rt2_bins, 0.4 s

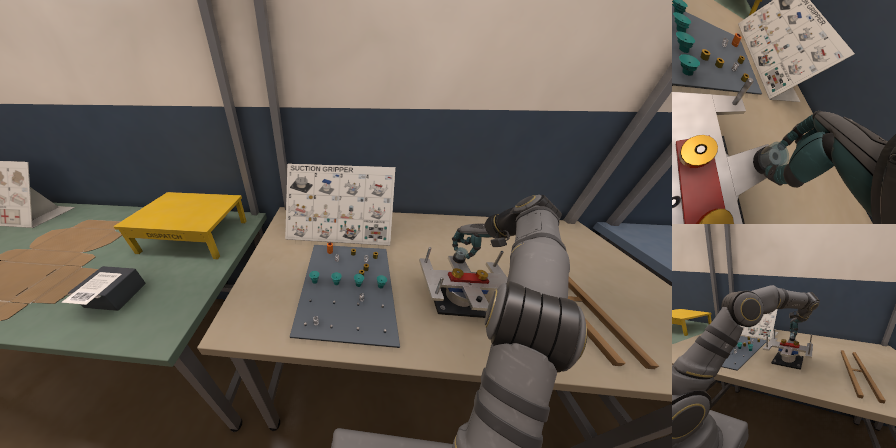R 570 -153 116, -1 2 -100, 83 55 0, 16, tips 11 18 104, 13 56 105, 6 38 54. Base. Camera 27 167 563, 82 9 -57, 11 -99 0

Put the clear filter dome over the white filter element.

0 128 128 128 128 129 65 205 128 119 130 127 135 129 128 128 128 128 128 128
